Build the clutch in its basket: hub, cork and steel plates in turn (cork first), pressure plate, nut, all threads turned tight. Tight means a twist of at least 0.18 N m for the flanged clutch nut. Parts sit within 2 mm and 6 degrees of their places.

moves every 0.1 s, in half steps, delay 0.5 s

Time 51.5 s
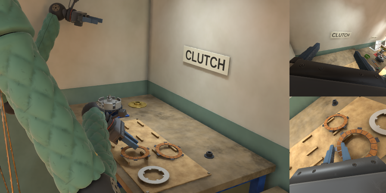C518 R498639519576564510506509401022e477608389 L445532639598518495495498400110e353619573

R463474594498490499500
R459496606501488498500
R459506606503486499500
R458510607502486501500
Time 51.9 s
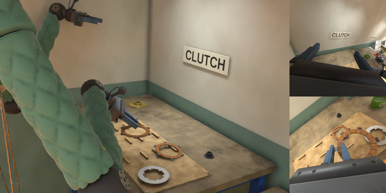C518 R497617521576564511507509401022e482606395 L445532639598518495495498400110e353619573

R459510606500486500500
R457510605500486500500
R460508604502486501500
R459510606502486501500
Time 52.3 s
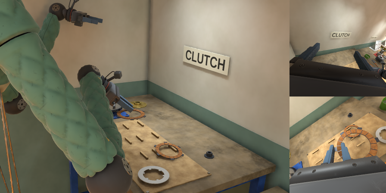C518 R489610543575563517515509401022e481610420 L445532640598518495495498400110e353619573

R461510602500488500500
R458510603500488500500
R457508605502486501500
R458510603502486501500
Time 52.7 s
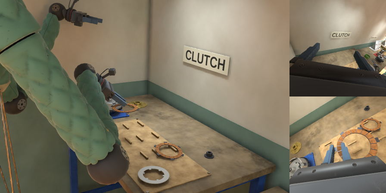C518 R481613566573564524524508403022e477611440 L445532639598518495495498400110e353619572

R461510602500486500500
R460510604500486500500e464484588
R459508606502486501500
R458508603502488501500
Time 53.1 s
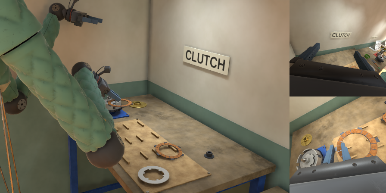C518 R472615590571564530533508406022e472609459 L445532640598518495495498400110e353619572

R460508599500488500500
R467504583500490500500
R473502565501494503500
R482498543
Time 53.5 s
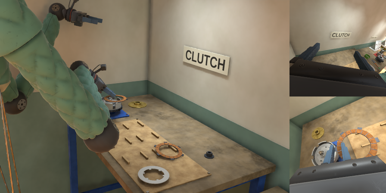C518 R465618609568564536541508409022e467607472 L445532639598518495495498400110e353619572

R490496524
R495496509
hold
R499496497501498498500
